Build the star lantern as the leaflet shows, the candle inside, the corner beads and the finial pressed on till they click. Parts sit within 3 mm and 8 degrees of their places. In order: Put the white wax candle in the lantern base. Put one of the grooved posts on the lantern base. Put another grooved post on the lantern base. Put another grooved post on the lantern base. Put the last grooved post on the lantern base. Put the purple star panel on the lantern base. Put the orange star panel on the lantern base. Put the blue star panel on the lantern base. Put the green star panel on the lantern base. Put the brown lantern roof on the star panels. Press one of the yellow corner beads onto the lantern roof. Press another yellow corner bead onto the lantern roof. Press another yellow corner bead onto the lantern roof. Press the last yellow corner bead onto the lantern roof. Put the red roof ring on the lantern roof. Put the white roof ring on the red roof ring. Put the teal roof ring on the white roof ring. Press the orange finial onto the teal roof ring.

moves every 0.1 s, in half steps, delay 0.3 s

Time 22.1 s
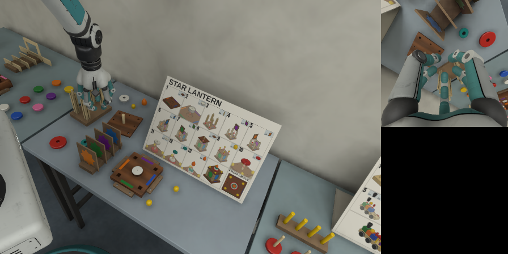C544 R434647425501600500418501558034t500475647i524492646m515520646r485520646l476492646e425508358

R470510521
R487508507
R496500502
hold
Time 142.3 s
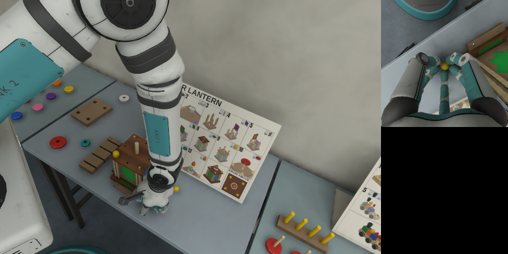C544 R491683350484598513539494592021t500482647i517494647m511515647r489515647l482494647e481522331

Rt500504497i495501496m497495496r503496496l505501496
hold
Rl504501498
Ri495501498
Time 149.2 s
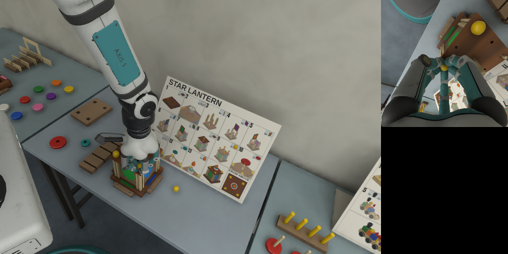C544 R482651362499600500573500568014t500485646i514496647m509512647r491512646l486496646e449497330

R500504496t500521486i471509478m482475478r518476479l528509478
R498508498t500522485i470509477m481474476r519475477l529509477
R498512498i471509477
R498516498
R500518496m481475477
R498522496
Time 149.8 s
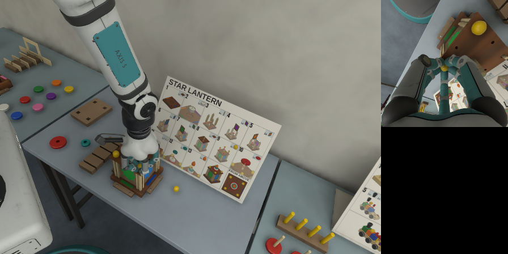C544 R482652362500600500573500568012t500486646i513496646m509511646r491511646l487496646e449498331

R498526498
hold
hold
R500514496
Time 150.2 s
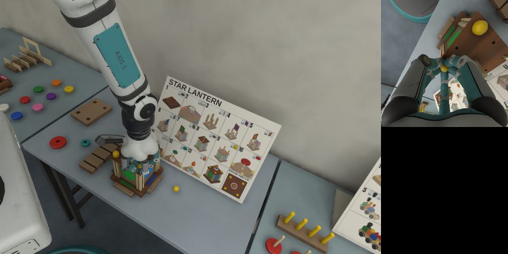C544 R482653362500600501573499568012t500486645i513496645m508511646r492512646l487496645e450498331

R500506496
R498498496
R498492496
R498490498
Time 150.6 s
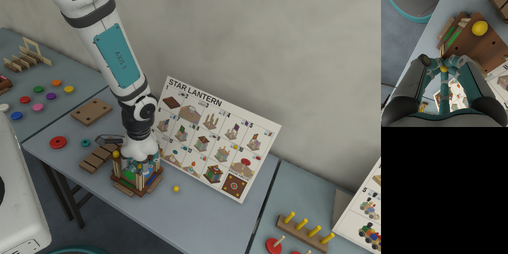C544 R482653362500600501573500568012t500486645i513496645m508511646r492512646l486496645e450498331

R500490498
R500492496
hold
hold
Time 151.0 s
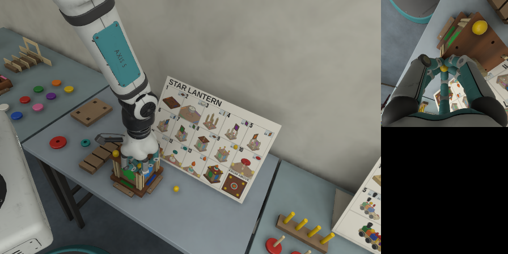C544 R482651362500600500573500568012t500486646i513496645m509510646r492512646l486496646e449498330

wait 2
R498500498
R498502498
R500504498
Rt500517489i478507484m485482484r514480484l523507484
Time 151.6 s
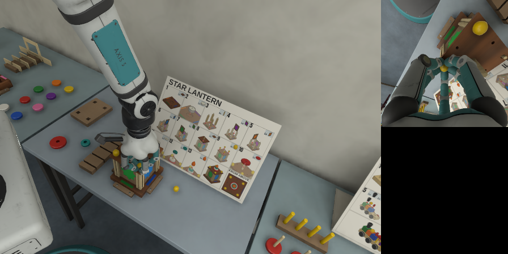C544 R482651362500600500573500568012t500486646i513496645m509510646r492512646l486496646e448497330

Rt500506497i492503496m494493496r505493496l508503496
Rt500499500i499500500m500500501r500501500l500500501
R498498496i501500500m500501500l500500499
Rt500500499m500500499r500500499l500500499
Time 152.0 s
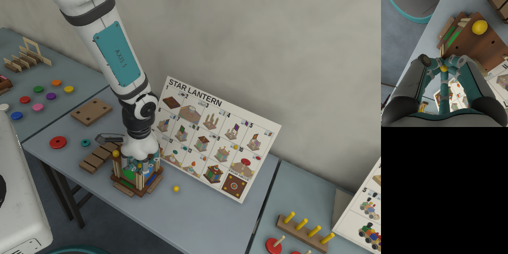C544 R482652362500600500573500568012t500486646i513496645m509510646r492512646l486496646e449498331

Rt500500499i500500499m500500499r500500499l500500499
Rt500499499i501500499m500501499r500501499l499500499
hold
Rt500499500m501501499
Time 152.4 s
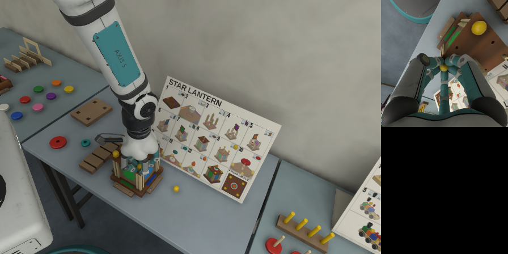C544 R482652362499600500573500568017t500483646i515495646m510512647r490514646l484495646e449498330

Rt500497500i502499500m502502500r499502500l498499500
Rt500498500
Rt500498501i503499501m502503501r498502501
Ri503499501l498499501
Rt500499501
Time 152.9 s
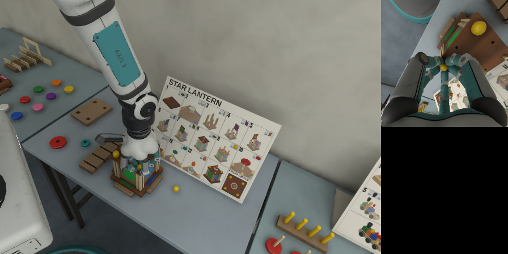C544 R482652362499600500573500568019t500482646i516495645m510513645r490514646l483495645e449498330

Rt500499500m500502500r499501500
hold
Ri501500500
R500496498
R500484498
R502470498t500498500i502500500m501501500r499501500l498499500
R512462497
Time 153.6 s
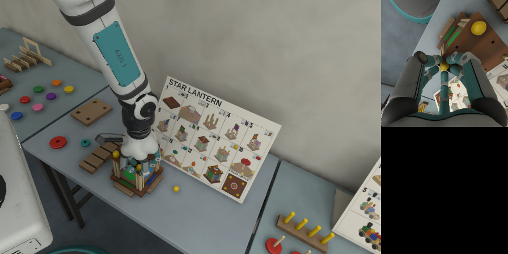C544 R482651362499600500573500568026t500479646i520493646m512517646r488517646l480494646e449498330

R530464499500496500500
R562488501500490500500
R588518502500484500500
R599554499500478500500
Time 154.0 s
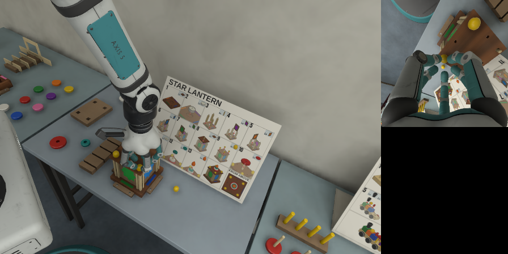C544 R484645362500600500573500569029t500477646i521493646m513518646r487518646l479493646e446495327

R595580498500474498500
R574594500500476498500
R550592503500480498500
R524572505500488498500
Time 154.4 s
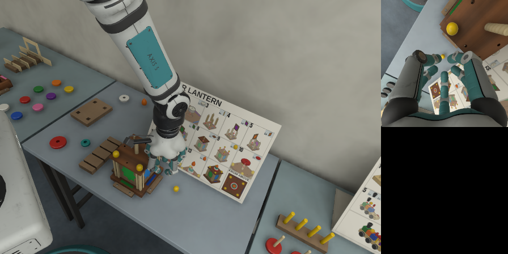C544 R502652363499600500563500578029t500477646i522493646m513518646r487518646l478493646e456501330

R508550503
R502526500
hold
hold
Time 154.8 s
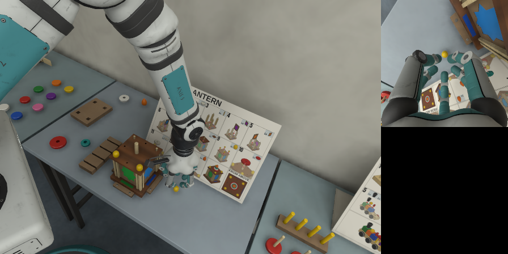C544 R512668364499600500553500585029t500477646i522493646m513518646r487518646l478493646e472516337

R498498498
R498500498
R498512498
R498526498
R500534500
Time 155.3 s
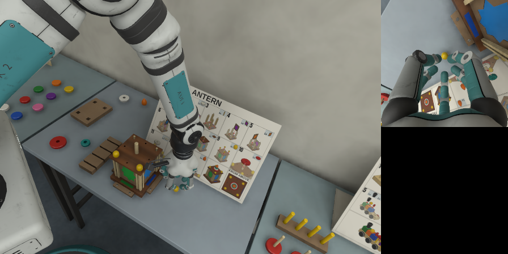C544 R512672364500600500553500585029t500477646i522493646m513518646r487518646l478493646e474518338

R500534500
R498528498
R498522498t500501500i499500500m499499500r501499500l501501500
R498516498
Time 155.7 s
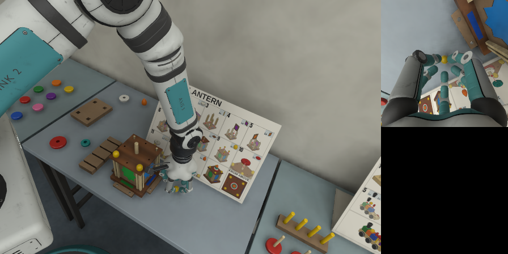C544 R512678364500600500553500585029t500477646i522493646m513518646r487518646l478493646e476522340

R498510498t500504498i494502497m496495497r504495497l506502497
R500504498t500502500i498500500m499498500r501498500l502501500
Rt500501499i498500499m499498499r501498499l502501499
Rt500504499i495501498m497496498r503496498l505502498
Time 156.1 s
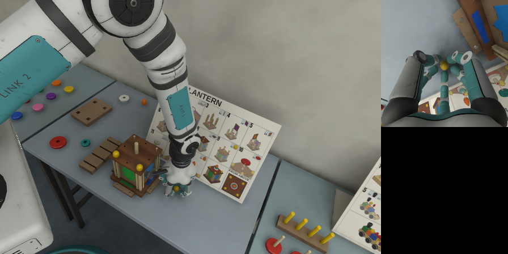C544 R512682364500600500553500585028t500477646i521493646m513518646r487518646l479493646e479526342

Rt500501501i500500501m500500501r500500501l501500501
Rt500502502i499501502m499499502r501499502l502500502
Rt500502501l501500502
Rt500505500i497501500m498497500r502497500l504501500
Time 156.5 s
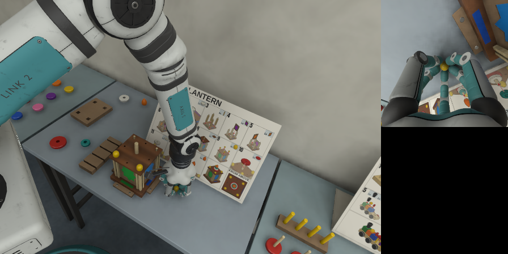C544 R512683364500600500553500585018t500481645i516494644m510514644r490513644l484495645e479527342

Rt500505500i495501500m497496500r503496500l505502500
Rt500501500i495501500m500499500r503496500l503501500
Rt500503498i497501498m498497498r502497498l504501498
Rt500506496i493502495m495493495r505493495l508502495
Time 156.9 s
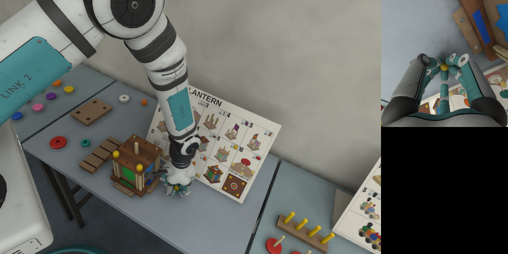C544 R512683364500600500553500585017t500483647i516495647m510514647r490513647l485495647e479527342

Rt500510495i489504493m492489493r507490492l512504492
Rt500509495i489504493m492490493
hold
hold
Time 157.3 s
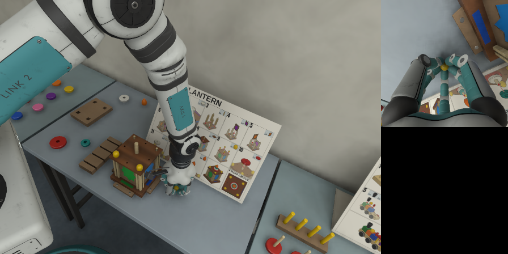C544 R512683364500600500553500585014t500485647i515495646m509513647r491512647l486496647e479527342

R498484498i489503494
R498468498
R498448500
R496430504
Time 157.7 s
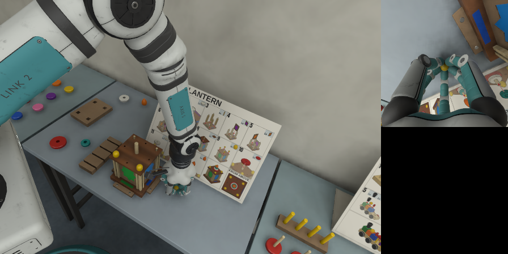C544 R512683364500600500553500585014t500485646i515496646m509512646r491512646l486496646e479527342

R489408511
R478394520
R458392532
R443402544
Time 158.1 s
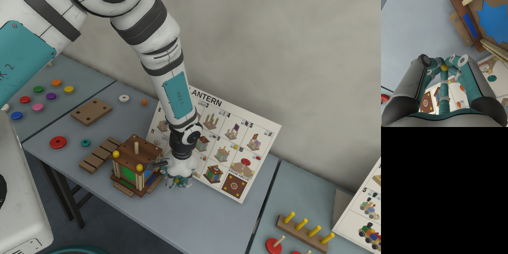C544 R512673365500600500553500585014t500485646i515496646m509512646r491512646l486496646e474519339

R436430551
R438462554
R453490541
R471504525
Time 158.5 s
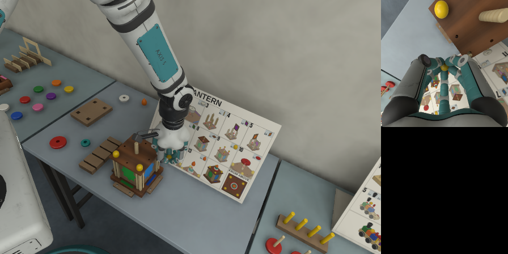C544 R502649373501600500553499585014t500485646i515496646m509512646r491512646l486496646e458504335

R487506509i489502494r508491493l511502493
hold
hold
R500504498
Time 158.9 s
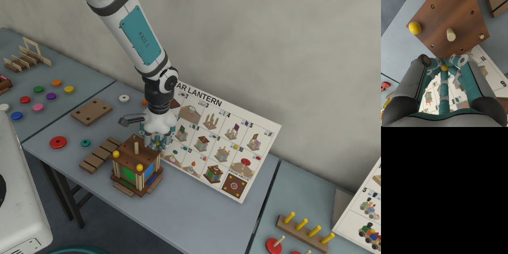C544 R493647381500600500553500585014t500485646i515496646m509512646r491512646l486496646e452502337

R500508498
R500508498
R500508498
R498508498
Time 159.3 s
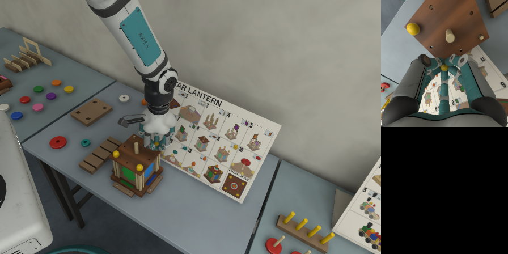C544 R493648381500600500553500585014t500485646i515495646m509512646r491512646l486495646e452502338

R498508498
R498508498
R500508496
R500504496i489502494r508492494l511503495
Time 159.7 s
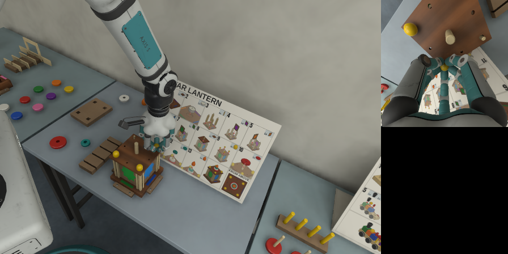C544 R493650381500600500553500585014t500485646i515495646m509512646r491512646l486495646e453503339

hold
hold
R498502498t500514492i483504489m489485488r512486489l517505489
R498504498t500518488i477507484m485479482r516481483l524507483
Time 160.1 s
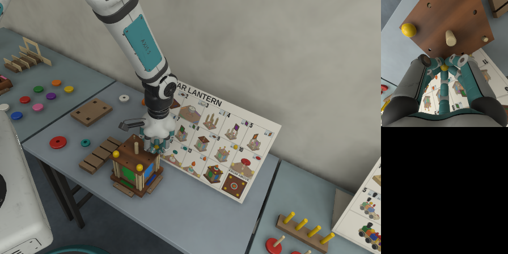C544 R493651381500600500553500585014t500485646i515495646m509512646r491512646l486495646e454504340

R500508498t500519488i476507484
R500512498r516481483
R498516496t500518489i476506484m484480483
R498522496
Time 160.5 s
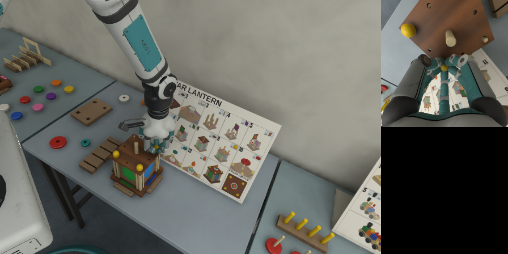C544 R492652381500600500553500585013t500485646i514495645m509512646r492511646l487496646e454504340

R498524496i476507484r515480484l524507483
R498526496
hold
hold
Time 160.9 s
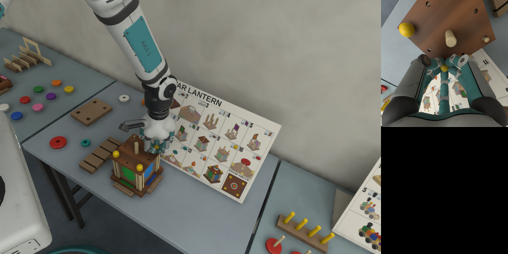C544 R493652381500600501553499585012t500486646i514496645m509511645r492511645l487496645e454505340

R498516498
R498508498
R498500498
R498494496
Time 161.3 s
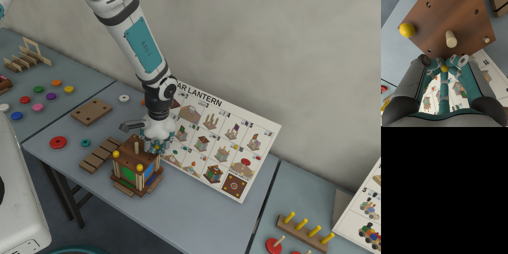C544 R493653381500600500553500585012t500486645i515497645m509512645r492511645l487497645e455505341

R498492496
R498490496
hold
hold
